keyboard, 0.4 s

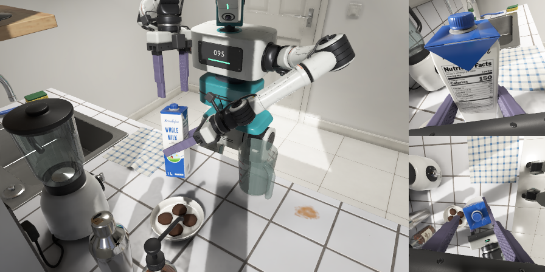R -100 379 784, 0 98 -21, 66 15 73, 80. L -117 564 750, -84 53 9, 23 20 95, 67. Camera 693, -1 57 82, 100 2 0

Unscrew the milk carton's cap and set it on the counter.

R> f27 s2 e1 x40 L> x6
